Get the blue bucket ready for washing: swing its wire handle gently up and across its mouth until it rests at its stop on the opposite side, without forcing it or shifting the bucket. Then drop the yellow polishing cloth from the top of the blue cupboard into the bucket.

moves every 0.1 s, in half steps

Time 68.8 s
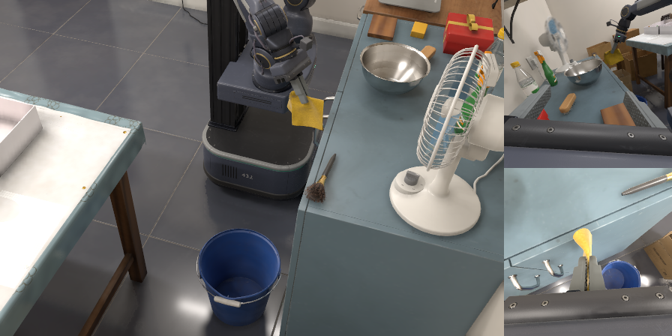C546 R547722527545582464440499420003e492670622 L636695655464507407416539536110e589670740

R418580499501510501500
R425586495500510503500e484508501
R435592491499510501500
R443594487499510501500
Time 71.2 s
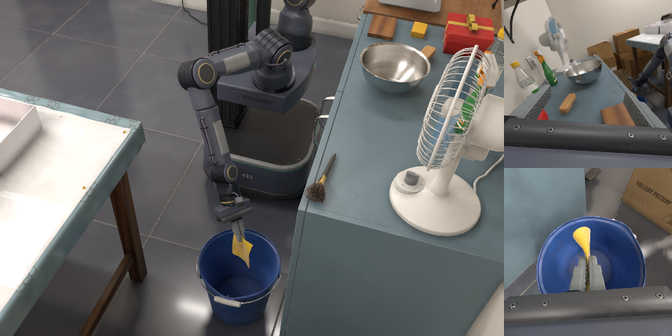C546 R505847501526583450414496450003e469734569 L636695654464507407416539536110e589670740

R496534493
R499508499
hold
hold
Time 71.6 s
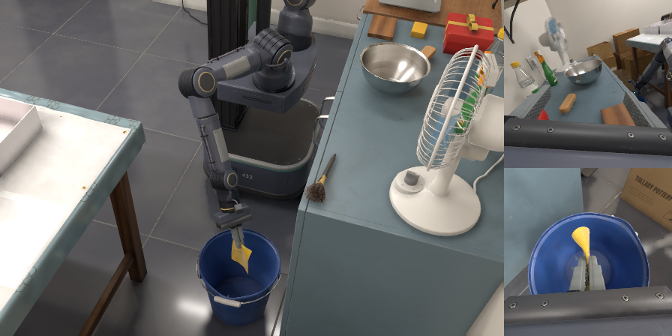C546 R505852500525582449413496451003e470738568 L636695655464507407416539536110e589670740

hold
hold
hold
R500498500500500500540
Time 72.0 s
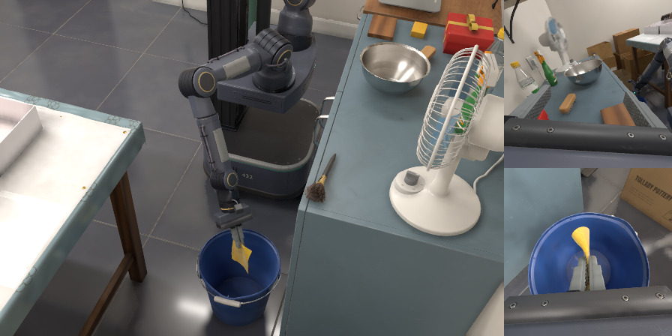C546 R505852500525583449413496451003e470738568 L636695654464507407416539536110e589670740

R500498500500500500540
R500498500500500500540
R500498503500500500540
R500498503500500500539
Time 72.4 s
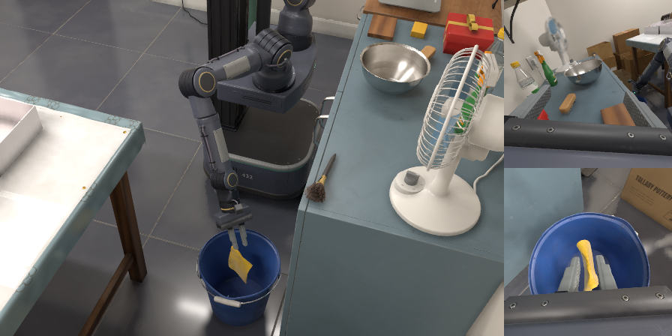C546 R505852500525583449413496451030e470738568 L636695654464507407416539536110e589670740

R499498501
hold
hold
hold
